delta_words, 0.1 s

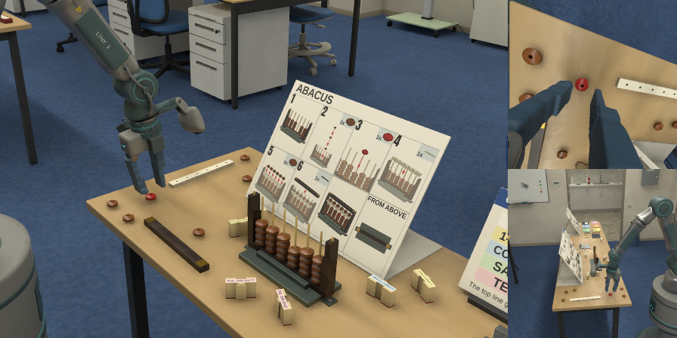R -217 664 1253, 12 99 9, 76 -15 63, 34. Base. Camera 709, 1 45 89, 100 -1 0

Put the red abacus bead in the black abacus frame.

R left 5 down 3 away 5 tipaway 0 B500500500
